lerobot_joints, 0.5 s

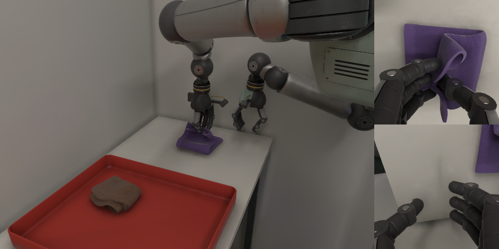R joints 3 9 -24 115 22 -111 -17, 449 -148 878, 8 1 -100, 93 35 8, 35, tips 0 -27 145, 23 25 147, 0 25 146, -23 25 146. L joints 81 1 -107 63 -68 0 81, 567 -24 866, 2 -4 -100, -30 95 -4, 5, tips 0 10 144, 23 -6 145, 0 -12 146, -23 -6 145. Torso joints 819. Base. Camera -138 696 1357, 67 -61 -43, -68 -74 0
{"right_j1.pos": 2.9, "right_j2.pos": 8.7, "right_j3.pos": -23.9, "right_j4.pos": 115.3, "right_j5.pos": 22.2, "right_j6.pos": -111.0, "right_j7.pos": -17.0, "right_grip.pos": 28, "right_thumb_x.pos": 0.0, "right_thumb_y.pos": -27.3, "right_thumb_z.pos": 144.7, "right_index_x.pos": 23.0, "right_index_y.pos": 25.1, "right_index_z.pos": 146.7, "right_middle_x.pos": 0.0, "right_middle_y.pos": 25.5, "right_middle_z.pos": 146.4, "right_ring_x.pos": -23.0, "right_ring_y.pos": 25.2, "right_ring_z.pos": 146.4, "left_j1.pos": 81.1, "left_j2.pos": 0.6, "left_j3.pos": -107.2, "left_j4.pos": 62.7, "left_j5.pos": -68.3, "left_j6.pos": -0.2, "left_j7.pos": 80.9, "left_grip.pos": 4, "left_thumb_x.pos": 0.0, "left_thumb_y.pos": 10.2, "left_thumb_z.pos": 143.8, "left_index_x.pos": 23.0, "left_index_y.pos": -5.9, "left_index_z.pos": 144.7, "left_middle_x.pos": 0.0, "left_middle_y.pos": -12.3, "left_middle_z.pos": 146.5, "left_ring_x.pos": -23.0, "left_ring_y.pos": -5.5, "left_ring_z.pos": 144.7, "t1.pos": 819.0, "forward.pos": 0.0, "left.pos": 0.0, "turn_left.pos": 0.0}

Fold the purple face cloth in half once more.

{"right_j1.pos": 2.9, "right_j2.pos": 8.7, "right_j3.pos": -24.0, "right_j4.pos": 115.3, "right_j5.pos": 22.2, "right_j6.pos": -111.0, "right_j7.pos": -17.0, "right_grip.pos": 28, "right_thumb_x.pos": 0.0, "right_thumb_y.pos": -27.4, "right_thumb_z.pos": 144.6, "right_index_x.pos": 23.0, "right_index_y.pos": 25.3, "right_index_z.pos": 146.7, "right_middle_x.pos": 0.0, "right_middle_y.pos": 26.1, "right_middle_z.pos": 146.5, "right_ring_x.pos": -23.0, "right_ring_y.pos": 25.3, "right_ring_z.pos": 146.3, "left_j1.pos": 79.4, "left_j2.pos": -6.2, "left_j3.pos": -108.7, "left_j4.pos": 51.7, "left_j5.pos": -67.4, "left_j6.pos": 2.3, "left_j7.pos": 77.7, "left_grip.pos": 0, "left_thumb_x.pos": 0.0, "left_thumb_y.pos": 2.6, "left_thumb_z.pos": 140.2, "left_index_x.pos": 23.0, "left_index_y.pos": -5.2, "left_index_z.pos": 144.0, "left_middle_x.pos": 0.0, "left_middle_y.pos": -5.7, "left_middle_z.pos": 144.5, "left_ring_x.pos": -23.0, "left_ring_y.pos": -4.9, "left_ring_z.pos": 144.3, "t1.pos": 819.1, "forward.pos": 0.0, "left.pos": -0.1, "turn_left.pos": 0.0}
